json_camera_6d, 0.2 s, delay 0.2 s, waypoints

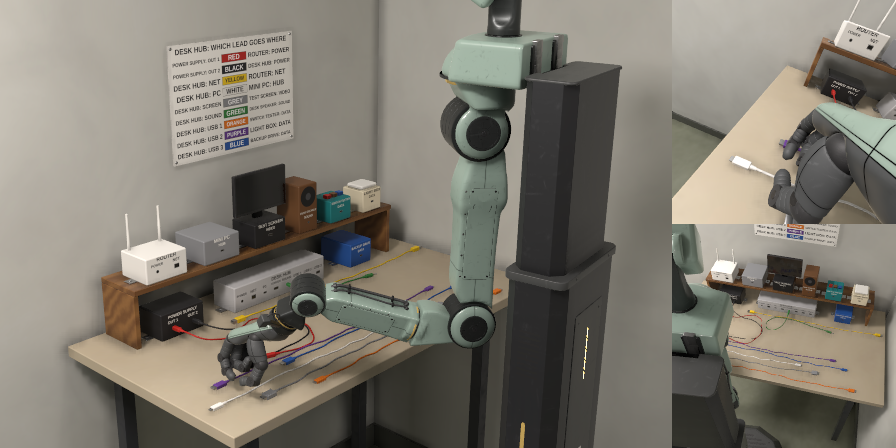R -208 338 1979, -22 97 9, -71 -22 66, 7, tips 22 37 129, 24 75 130, 8 52 89, -14 49 80. Base. Camera 1760, 0 -95 -32
{"arm": {"position": [-0.208, 0.338, 1.979], "rotation": [-0.666, -0.078, -0.742, -0.714, -0.223, 0.664], "gripper": 0.007, "thumb": [0.022, 0.037, 0.129], "index": [0.024, 0.075, 0.130], "middle": [0.008, 0.052, 0.089], "ring": [-0.014, 0.049, 0.080]}, "base": [0.000, 0.000, 0.000]}

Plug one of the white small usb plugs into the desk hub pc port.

{"arm": {"position": [-0.234, 0.364, 1.957], "rotation": [-0.662, -0.074, -0.746, -0.718, -0.221, 0.660], "gripper": 0.006, "thumb": [0.022, 0.038, 0.129], "index": [0.024, 0.075, 0.130], "middle": [0.008, 0.052, 0.089], "ring": [-0.014, 0.048, 0.079]}, "base": [0.000, 0.000, 0.000]}
